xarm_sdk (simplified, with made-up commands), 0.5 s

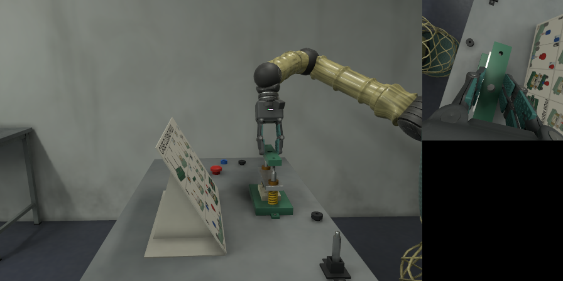R 622 -183 179, 5 32 -94, 99 -16 0, 38. Camera 946 785 439, -14 -96 -22, -99 15 -2
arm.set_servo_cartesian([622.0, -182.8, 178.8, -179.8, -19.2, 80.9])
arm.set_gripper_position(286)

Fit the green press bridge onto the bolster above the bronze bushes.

arm.set_servo_cartesian([621.3, -183.0, 159.2, -180.0, -19.1, 81.1])
arm.set_gripper_position(126)
